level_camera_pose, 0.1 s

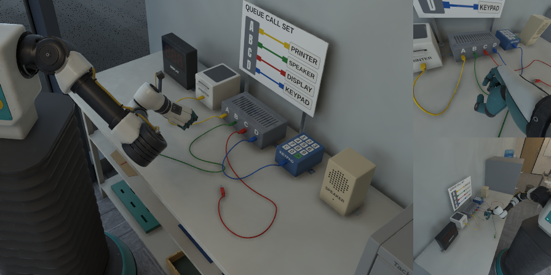R -88 1024 1282, 1 90 43, 99 6 -15, 13, tips 17 27 107, 17 66 108, 7 43 74, -10 41 66, -21 39 59. Base. Camera 1119, 0 65 76, 100 0 0
R478756571501590543599506485013t500500500i500500500m500500500r500500500l500500500 B500500500

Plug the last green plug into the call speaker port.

R466758569490589544599505512013l501500499
